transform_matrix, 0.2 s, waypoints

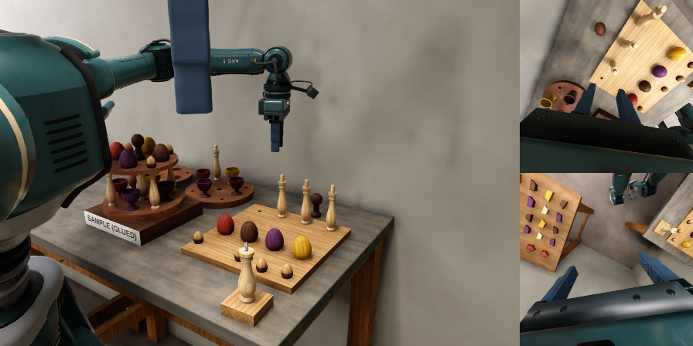R 298 -291 456, 0 0 -100, 0 100 0, 110. L 482 414 209, 0 0 -100, -34 -94 0, 38. Base. Camera 303 -603 492, 12 94 -33, 99 -13 -1
right matrix: -1.000 0.002 0.001 0.298 0.002 1.000 0.000 -0.291 -0.001 0.000 -1.000 0.456; gripper: 0.110
left matrix: 0.939 -0.345 -0.005 0.482 -0.345 -0.939 0.005 0.414 -0.006 -0.003 -1.000 0.209; gripper: 0.038
base: 0.000 0.000 0.000

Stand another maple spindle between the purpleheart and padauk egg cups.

right matrix: -1.000 0.002 0.000 0.298 0.002 1.000 0.000 -0.291 0.000 0.000 -1.000 0.456
left matrix: 0.938 -0.345 -0.003 0.494 -0.345 -0.938 0.002 0.394 -0.003 -0.001 -1.000 0.183
